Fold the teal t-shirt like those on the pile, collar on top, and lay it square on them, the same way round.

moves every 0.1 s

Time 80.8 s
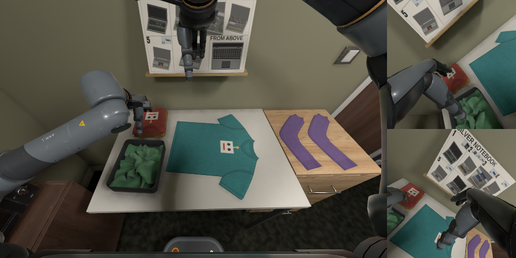C549 R498540345500600500501500600096t517487622i529606623m506607625r482607621e581517302 L453591346500600500499500400096t517513622i529394623m506393625r482393621e384574271 E500549

R499500499 B500500482
L498500499 B500500489
R498500499
hold
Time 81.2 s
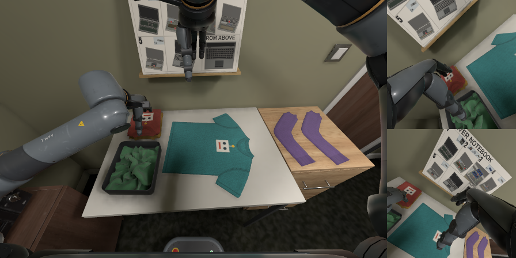C549 R498540344500600500501500600096t517487622i529606623m506607625r482607621e581517302 L453591346500600500499500400096t517513622i529394623m506393625r482393621e383574270 E500549

hold
hold
hold
R501501499 L501500500m500501500r500501500
R504505497t500506502i499494501m500494500r501494500 L503502498t500495502i499506501m500506500r501506500
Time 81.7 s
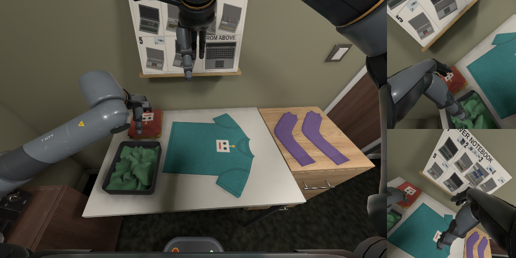C549 R498540344500600500501500600096t517487622i529606623m506607625r482607621e581517302 L453591346500600500499500400096t517513622i529394623m506393625r482393621e383574270 E500549

R508510496t500511502i499489501m500488500r501488500 L505505497t500489502i499511501m500512500r501512500
R512514495t500512501i499489501m500488500r501488500 L508507496i499511501m500512500r501512500
R514515493500501500500t500512500i499488500m500488500r501489500 L509507496500501500500t500489500i499512500m500512500r501512500
R515518492t500510500i499488500m500488500r501488500 L510508496t500490500i499512500m500512500r501512500
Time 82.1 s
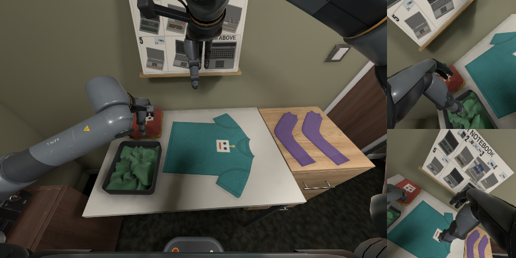C549 R502546342500600500502500600076t517501624i528592625m506593625r483593621e587520300 L456594345500600500499500400077t517501624i528408625m506407625r483407621e384575271 E500549

R515520492t500511500i499489500m500488500r501488500 L510510495t500490500i499511500m500512500r501512500
R516522491t500512500i499490500m500488500r501488500 L511511495500501500500t500489500i499510500m500511500r501511500
R517523491i500497500m500499500r500495500 L511512495t500490500i500505500m500505500r500505500
R518525490500501500500t500499500i500499500m500499500 L512512494t500501500i500501500m500501500r500503500
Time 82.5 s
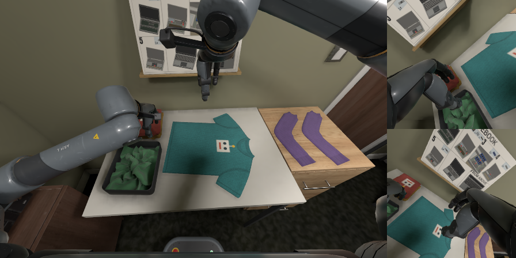C549 R509555338500600500502500600050t517514624i527580625m506580625r485579621e595524297 L460598343500600500497500400051t517488624i527421625m506420625r485421621e386578272 E500549

R518527489t500502500i500498500m500497500r500498500 L512513494500501500500t500493499i500506499m500504499
R518528489t500509499i499493499m500495499r500498500 L512514494t500499500i500502500m500502500
R518530489499501500500t501523496i499486498m500493499 L511515494500501500500t500496500r500501500
R518531489t500501500i500499500m500499500 L510516495t500490499i500505500m500503500
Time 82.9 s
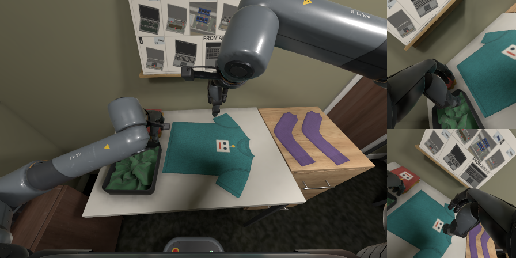C549 R516566334500600500503500600042t517519623i526575624m506578624r485578621e604529291 L465604341500600500496500400046t517485624i526423625m506422624r485422621e388581272 E500549

R518532488500501500500t500493501i500505501 L510517495500501499500t500499500i500499500m500501500
R518533488 L510517494m500499500
R517534488500501500500 L509517494500501500500i500497500m500498500
R516534488 L508518495m500499500
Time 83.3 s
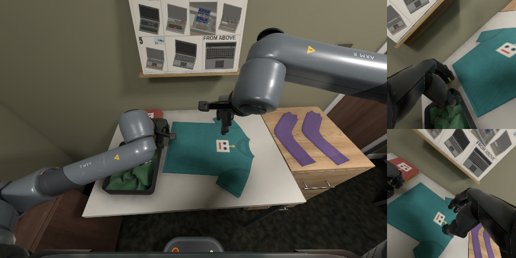C549 R524580329500600500504500600044t517517624i526577625m506577624r485578621e611533283 L469611338500600500495500400044t517483624i526423625m506423624r485422621e390585271 E500549

R516535489 L506518496500501500500
R515536489500501500500 L504518496
R514536488 L504519495500501500500
R512535488 L503519496
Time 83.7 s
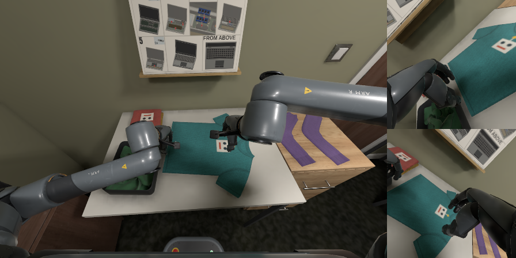C549 R531598323500600500505500600045t517516624i526578625m506577624r485578621e616537276 L472620336500600500494500400045t517484624i526423625m506422624r485422621e391588269 E500549

R512536489500501500500 L502519496e499503494
R511536489 L501519497e498503494
R510535489 L501519497e500504494
R508534490 L501519497
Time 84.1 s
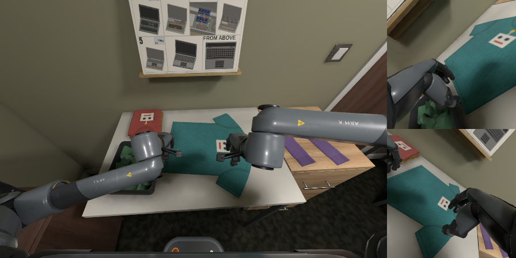C549 R536613318500600500506500600045t517516624i526578625m506577624r485578621e619542273 L473629335500600500493500400045t517484624i526423625m506422624r485422621e391590267 E500549

R508533490 L501518497
R507533490 L501518497
R506532490500500499500 L500518498
R506530491 L501517498
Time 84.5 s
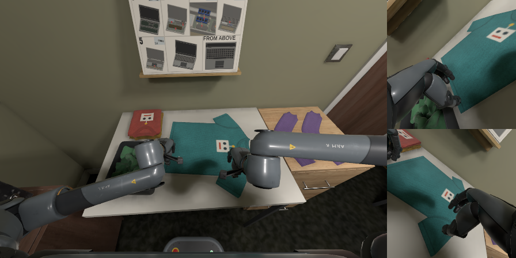C549 R539628313500600500506500600045t517516624i526578625m506577624r485578621e620548271 L473637334500600500493500400045t517484624i526423625m506422624r485422621e392593264 E500549

R505529492 L501516498
R504528493 L500515498
R504526493 L500515498
R503523494 L500513498
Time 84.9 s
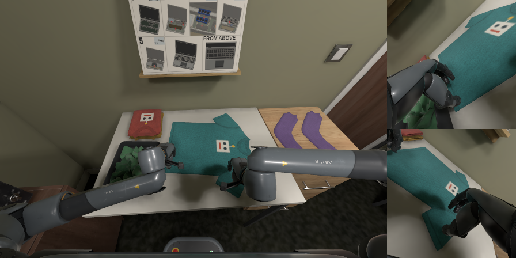C549 R541640310500600500506500600045t517516624i526578625m506577624r485578621e620555270 L473644333500600500493500400045t517484624i526423625m506422624r485422621e393595262 E500549

R503521494 L500511499
R502518495 L500510499
R501515495 L500509499
R501508497 L500505500
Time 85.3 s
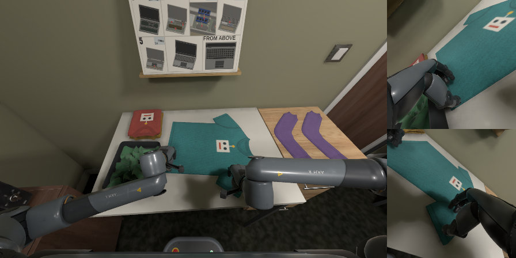C549 R541648308500600500506500600045t517516624i526578625m506577624r485578621e619559270 L473648332500600500493500400045t517484624i526423625m506422624r485422621e394596261 E500549

hold
R500500500
hold
L500500500
R500501501 L500501500
R500503501 L500503501
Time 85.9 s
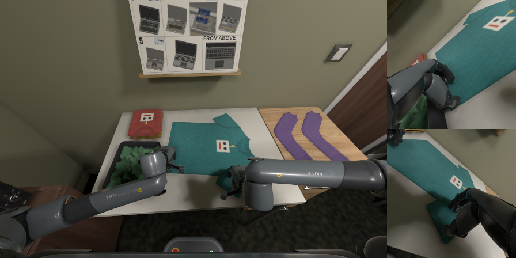C549 R541649308500600500506500600045t517516624i526578625m506577624r485578621e619560270 L473649333500600500493500400045t517484624i526423625m506422624r485422621e394596261 E500549

R500505501e499500504 L500505501
R499505501e496497510 L500505501e499499502
R497505501e489487524 L500505502
R499505501e483476534 L500505503
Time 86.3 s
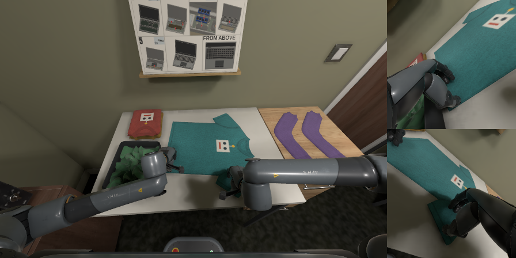C549 R541651308500600500506500600045t517516624i526578625m506577624r485578621e617558275 L473651333499600500493500400045t517484624i526423625m506422624r485422621e394596262 E500549

R501504502e482476531 L500505502
R502503502e486483521 L499504501
Re492490512 L500502500
R501500499
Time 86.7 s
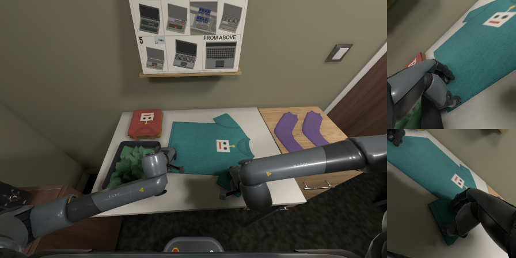C549 R542652308500600500506500600045t517516624i526578625m506577624r485578621e612549285 L473652334500600500493500400045t517484624i526423625m506422624r485422621e394597262 E500549

hold
Rt499500500
hold
R500501500e497496505 L500501500
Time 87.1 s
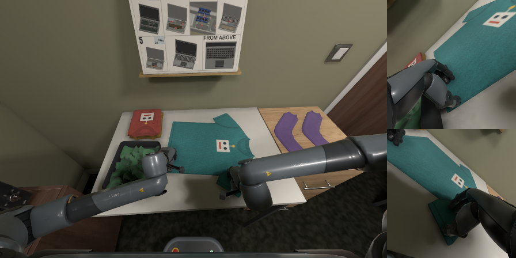C549 R542652308500600500506500600045t517516624i526578625m506577624r485578621e611549285 L473652334500600500493500400045t517484624i526423625m506422624r485422621e394597262 E500549

R500502500e493494509 L500502500
Re493495508
R501503500e494496507 L500503500
Re495499504 Li500499500
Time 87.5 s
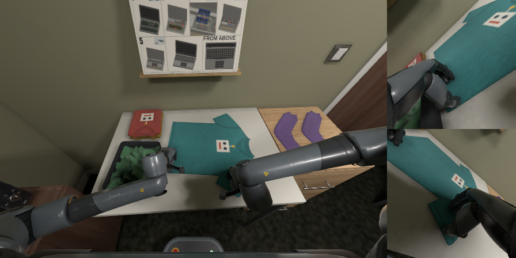C549 R541653309500600500506500600045t516516624i526578625m506577624r485578621e609547288 L473653334500600500493500400045t517484624i526423625m506423624r485422621e395597262 E500549

Ri500499499 Lm500500501
hold
Rt500499499
R498503499t500502499i500498500m500498500r500497500e493499508 Lt500497500i500502500m500503500r500503500
R488505495500500502500t500505500i500496500m500495500r500495500e463485534 L500503500501500500500t500495500i500505500m500505500r500505500
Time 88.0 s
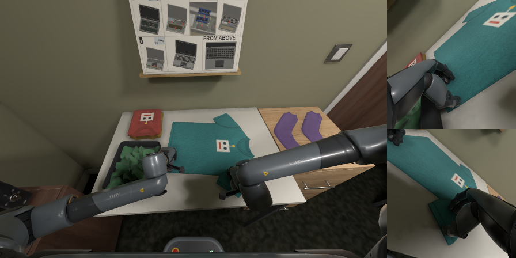C549 R541653308500600500506500600045t516516623i526577624m506577624r485578621e607546290 L473652334500600501493501400045t517484624i526423624m506423625r485422621e394597262 E500549

R494504499503500501500t501504501i500496501r500495500e427462554 L500503501503500499500m500505500r500505500
R507502507504500498500t502503501i500496501m500496501r500495500e431462541 L499503503t500495500i500504500m500505500r500505500
R510502510503501497500t502503500i500496500m500496500r500494500e468483515 L498503503i500504500m500505500r500505500
R505503507t500499500i499494500m500495500r500495500e491498504 L500503504t500495500i500504500m500505500r500505500
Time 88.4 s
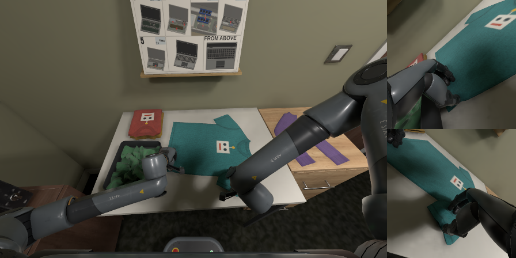C549 R542652309500600503506497600036t517519624i526572625m506571625r485570621e587533305 L474652335501600503493503400035t517480624i526429624m506430625r485429621e396597261 E500549

R504503505i499494500m500495500r500494500 L502503504t500495500i500504500m500505500r500505500
R503503504i500495500m500495500r500494500 L501503504t500494500i500504500m500505500r500505500
R501503504i499494500m500495500r501494500 L499503504t501494500i500504500m500505500r500505500
R500503504i499494500m500495500r501494500 L499503504t501494500i500504500m500505500r500505500
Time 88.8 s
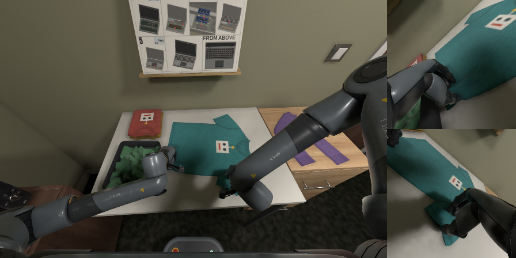C549 R542652311500600503507497600032t518517624i525565625m506565625r486563621e585532305 L473652336501600503493503400025t516476624i525434625m506436625r486436621e395597262 E500549

R501503504i499494500m500495500r501494500 L500503504t500494500i500504500m500505500r500506500
R501503505i499494500m500495500r501494500 L501503504t500493500i500504500m500505500r500506500
R501503505i499494500m500495500r501494500 L500503504t500493499i500504500m500506499r501506500
R500502504i499494500m500495500r501494500 L500503504t501493499i500504500m500506499r501506500
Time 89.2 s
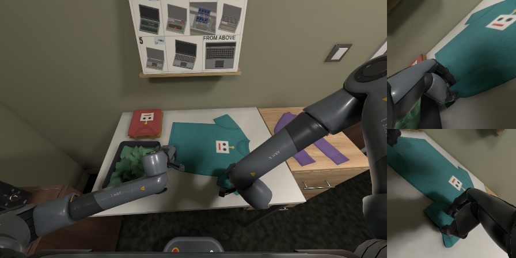C549 R542652312500600503507497600028t517515624i524558625m506559625r487556621e585531305 L473652337501600503493503400014t516470624i525439625m506442625r487443621e395597263 E500549

R500502504i499493500m500495500r501494499 L500503504t500493500i500505500m500505500r501506500
R501502505i499493499m500495500r501494499 L500503504t500495500i500505500m500505500r501506500
R501502505i499493498m500495500 L500503504t500495500i500505500m500505500r501506499
Rm500494500 Lt500493500i500505500m500505500
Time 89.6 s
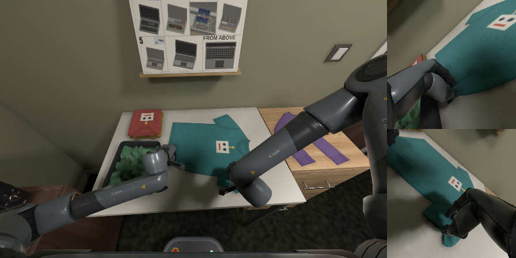C549 R542652313500600503507497600020t517515624i524549624m506553625r487548621e585531305 L474652338501600503493503400003t516465624i524444625m506447625r487450621e395597263 E500549

Rm500494500 Lt500495500i499505500m500505500
Rt501517498i500496499m500498498 Lt501498499i499506499r500501500
Rt502531493i499489495m500495496 Li499507499m500504499
Rt504541486i498481490m500491494 Lt502483495i499507497m500504497
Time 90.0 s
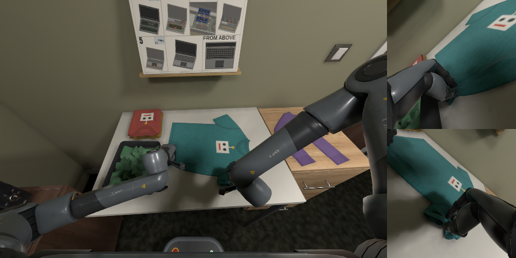C549 R542653313500600503507497600000t517530622i523544622m506547623r487548621e585531305 L474652339501600503493503400000t516466625i524448625m506451625r487452621e396597263 E500549

Rt503531488m500491496 Lt503469489i499513494m500507496
L499503500t506458480i498519490m500511494
Rt505522490m500493497 Lt506459479m500512493
Rt505523490
hold
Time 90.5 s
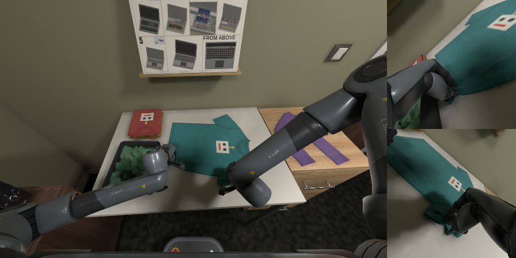C549 R542653313500600504507496600000t515539620i523545623m506544623r487548621e585531305 L474652339501600503493503400000t516463625i524448625m506449625r487452621e395597263 E500549

Rt505524489
Rt505523490
R500501500t504517493i499490494m500499498r500504501 L499503500t504469486i499514493m500507496r500496501
R500501499t502500500i501508501m500510501r499515502 L499503498t502492496i501495500m500492499r499486501
R500501498t501483503i502521502m500521502r498523501 L499503497t501513499i502483500m500478501r498474502
R499500497t501479504i502526501m500523502r498520500 L499502497t500519500i502481500m500483500r498482500
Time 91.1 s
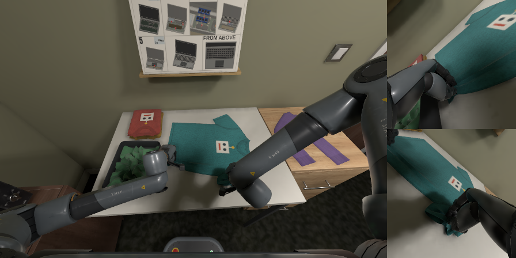C549 R542653313500600504507496600000t516540620i524550624m506550623r487557622e585532305 L473652338501600503493503400000t517461623i524444625m506444625r487444622e395597263 E500549

R499500497t501478503i502523500m500515500r499510499 L500501497t500522500i502481499m500483499r499492499
R500501497t501483501i501515499m500511500r500505499 L500501497t500516500i501486499m500488499r500496498
R500501496t500487500i500503500 L500501497t500510499i501494499m500492499
R500501496t500490500i500498500 L500501497i500501500m500500501
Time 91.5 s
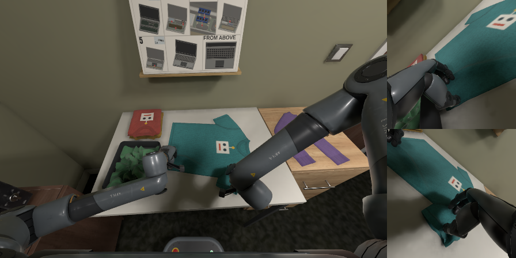C549 R542652312500600504507496600038t518519623i526576624m506571624r485572621e585531305 L473652337501600503493503400043t517483623i526423624m506424624r485429621e395597262 E500549

R500501496m500501500 L500501497t500494500i500501501m500501501r500500501
R500501496t500504500i500501500m500499500r500497500 L500500497t501480498i499507500m500504500r500501500
R500501496t500515499i500497500m500497500r500496500 L500500497t502468493i499513498m500507498
R500501497t501524496i499492499m500494499 L500500498t503468490i499516497m500508498
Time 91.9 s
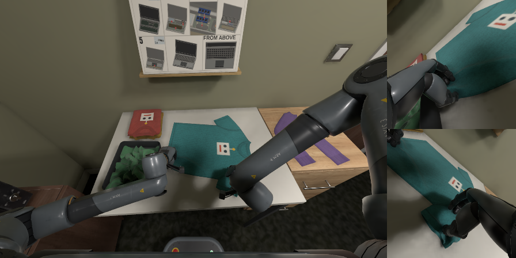C549 R542652310500600504507496600041t517516623i526574624m506573624r485572621e585532305 L473652335501600503493503400030t517473622i526427624m506425624r485428621e395597261 E500549

Rt499501500i500499500m500501500r500502500 L500500499t502482495i499510498m500507499r500503500
Rt500501500i500497500m500497500r500498500 Lt500499501i500502500r500505500
Rt500505499i500495499m500495499r501494500 Lt499507504i500500501r501506500
R500500499t500506499i500495499m500495499 Lt499509504i500499501m500501501r500505500
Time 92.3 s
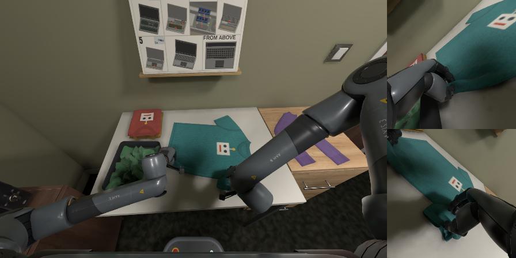C549 R542652309500600504507496600023t517529622i525568624m506568624r486568621e585532305 L473652335500600503493503400003t518455618i525437623m506434623r486433621e394597261 E500549

Rt500502500i500498500m500498500 Lt499508504i500498501m500500501r500504500
Rt500497502r500497500 Lt499506503r500503500
Rt500496502i500501501 Lt499504502i500498501
R500499500m500499500r500498500 L500499500t500503501r500502500
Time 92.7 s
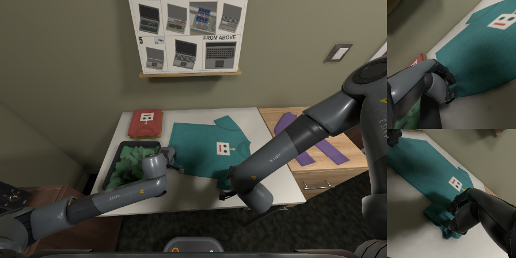C549 R542652309500600504507496600020t517530623i525567624m506566624r486563621e585532305 L473652335501600503493503400013t517464623i525435624m506434624r486437621e394597261 E500549

R500496500r500498500 L500497500
R500492500m500498500r500498500 L500494500t500502501
R500488500t499494501i500503501m500505501r499508500 L500491500r500501500
R501486501t499491500i501506500m500508500r499510500 L500490500t500505501i500501500m500502501r500498500
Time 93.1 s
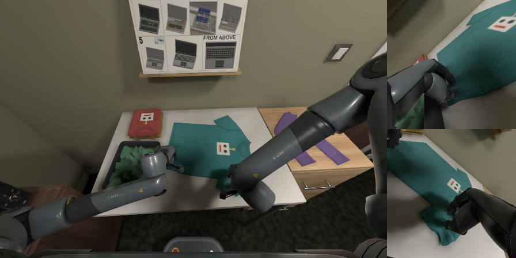C549 R542648309500600504507496600025t517526624i525568625m506567624r486566621e586529304 L473649335500600503493503400016t517466623i525434625m506434624r486439621e394597261 E500549

R501486502m500508500r499510500 L500490501t500511500i500496500m500496501r499491500
R502488503t500496500m500504500 L500490501t500513500i501493500m500493500r499490500
R504490506 L500491502m500493500r499491500
R508492510r500501500 L500492503
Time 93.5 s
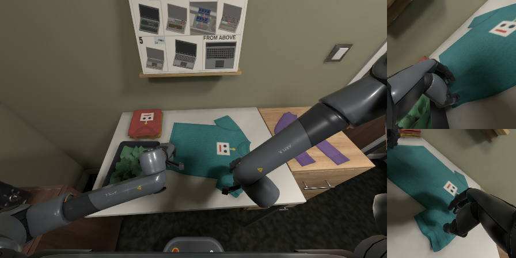C549 R543643311500600504507496600036t516520624i526573624m506573624r485573621e587523301 L473645335501600503493503400035t517479624i526428625m506428624r485428621e394596262 E500549

R515494519e515487487 L500493505
R521495528e528492479 L500494508
R526495534e537498472 L500495511
R528496536e537503471 L500495512
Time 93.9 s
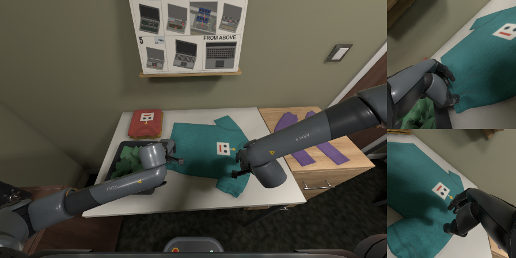C549 R553641324500600504507496600036t516520624i526573624m506573624r485573621e598520293 L473643339501600503493503400036t517479624i526427625m506427625r485427621e394595264 E500549

R525497532e530506475 L500496511
R521499526e522508481 L499499509
R516502520e514509488 L499502507
R511505515e510510493 L500504506
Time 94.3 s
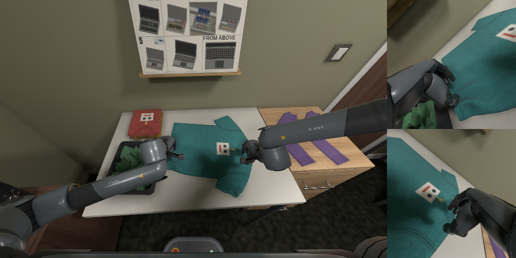C549 R561642335501600504507496600036t516520624i526573624m506573624r485573621e608523284 L473643343501600503493503400036t517479624i526427625m506427625r485427621e395595266 E500549

R508507511e508512495 L500506505
R508509509e506512497 L500506504
R506509507e505511498 L500506502
R503507504e504508499 L500505501
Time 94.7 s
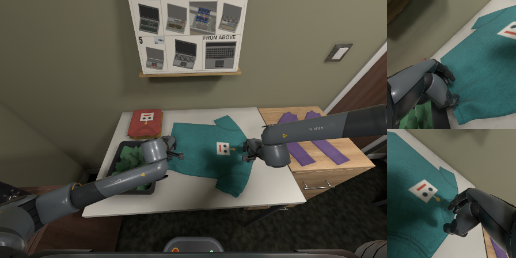C549 R564645338500600504507496600036t516520624i526573624m506573624r485573621e610528283 L473645344501600503493503400036t517479624i526427625m506427625r485427621e396595267 E500549

R501503501 L500503501
L500501500
hold
hold
R500500499 L500502502
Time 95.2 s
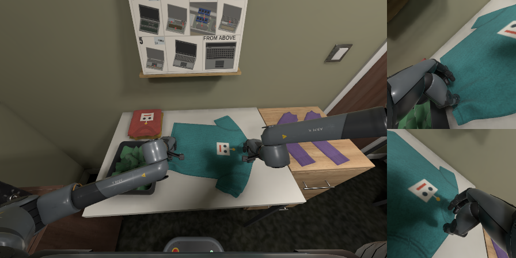C549 R564646338501600504507496600036t516520624i526573624m506573624r485573621e611530283 L473646345501600503493503400036t517479624i526427625m506427625r485427621e396596267 E500549

R500501497e504504496 L500504504500501501500
R499502495e506507494 L500505504
R500503494500501500500e505507495 L500505504500501500500
R499502494 L500505504
